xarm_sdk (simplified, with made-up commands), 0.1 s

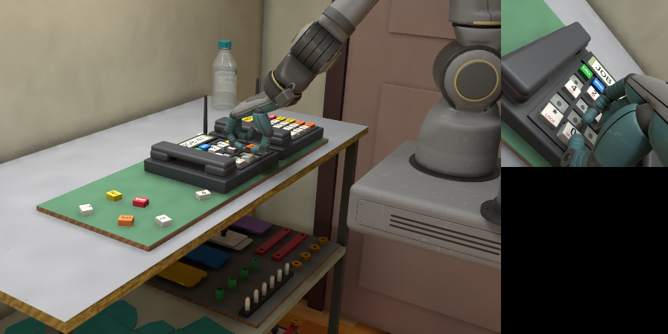R 363 183 758, 0 0 -100, 100 2 0, 7, tips 15 25 91, 15 53 91, 6 37 62. Base. Camera -121 992 1094, 47 -80 -36, -85 -52 4
arm.set_servo_cartesian([362.6, 183.1, 757.6, 179.8, 0.0, 91.1])
arm.set_gripper_position(75)
arm.move_thumb(14.9, 25.4, 90.9)
arm.move_index(14.9, 53.2, 91.4)
arm.move_middle(5.5, 36.9, 61.8)
base.move(0.0, 0.0, 0.0)

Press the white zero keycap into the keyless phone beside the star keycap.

arm.set_servo_cartesian([362.2, 183.7, 755.8, 179.8, 0.0, 91.2])
arm.set_gripper_position(103)
arm.move_thumb(14.9, 23.4, 89.9)
arm.move_index(14.9, 55.2, 91.4)
arm.move_middle(5.5, 37.1, 61.8)
base.move(0.1, -0.1, 0.0)
